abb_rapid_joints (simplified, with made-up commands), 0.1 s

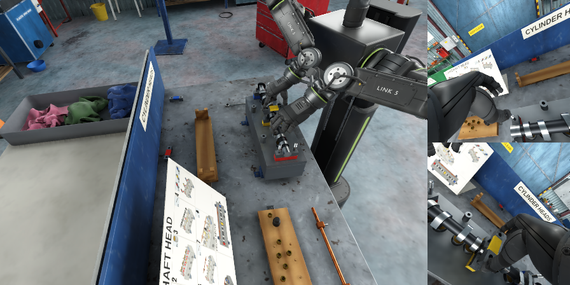R joints 137 -2 -114 124 91 -75 137, 367 39 206, 3 -1 -100, 95 -32 3, 48, tips 13 -2 105, 12 79 106, 5 38 53, -8 36 47, -18 35 42. L joints 131 69 -115 136 74 -64 77, 444 191 267, 7 -22 -97, -100 -1 -7, 36, tips 12 -15 104, 20 -64 105, 5 -64 105, -8 -34 56, -18 -33 50. Torso joints 701. Base. Camera 801 603 773, -21 -65 -73, -91 40 -9
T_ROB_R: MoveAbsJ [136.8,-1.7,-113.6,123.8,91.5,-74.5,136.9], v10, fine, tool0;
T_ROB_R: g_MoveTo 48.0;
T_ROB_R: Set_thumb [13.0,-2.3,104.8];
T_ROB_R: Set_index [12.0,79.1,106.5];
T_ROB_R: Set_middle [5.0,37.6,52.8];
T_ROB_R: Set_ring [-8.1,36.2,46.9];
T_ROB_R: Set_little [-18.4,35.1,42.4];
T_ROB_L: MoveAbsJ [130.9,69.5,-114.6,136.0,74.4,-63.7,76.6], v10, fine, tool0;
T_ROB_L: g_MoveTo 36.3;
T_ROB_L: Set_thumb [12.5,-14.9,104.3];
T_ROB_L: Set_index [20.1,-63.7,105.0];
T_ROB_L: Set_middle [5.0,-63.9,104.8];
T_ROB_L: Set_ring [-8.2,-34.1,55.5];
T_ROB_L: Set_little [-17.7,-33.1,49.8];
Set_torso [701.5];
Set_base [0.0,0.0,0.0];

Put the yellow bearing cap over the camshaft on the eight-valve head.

T_ROB_R: MoveAbsJ [131.7,-2.2,-113.9,124.2,87.0,-76.9,140.0], v300, fine, tool0;
T_ROB_R: g_MoveTo 33.0;
T_ROB_R: Set_thumb [14.8,33.3,102.2];
T_ROB_R: Set_index [13.6,50.7,106.5];
T_ROB_R: Set_middle [5.1,37.7,52.7];
T_ROB_R: Set_ring [-8.2,36.0,46.8];
T_ROB_R: Set_little [-17.9,34.4,43.2];
T_ROB_L: MoveAbsJ [130.9,69.4,-114.6,136.0,74.4,-63.7,76.6], v10, fine, tool0;
T_ROB_L: g_MoveTo 36.4;
T_ROB_L: Set_thumb [12.4,-14.3,104.7];
T_ROB_L: Set_index [20.1,-64.2,105.0];
T_ROB_L: Set_middle [4.9,-64.5,104.8];
T_ROB_L: Set_ring [-8.2,-34.2,55.4];
T_ROB_L: Set_little [-17.5,-33.1,49.2];
Set_base [-0.1,0.3,0.0];
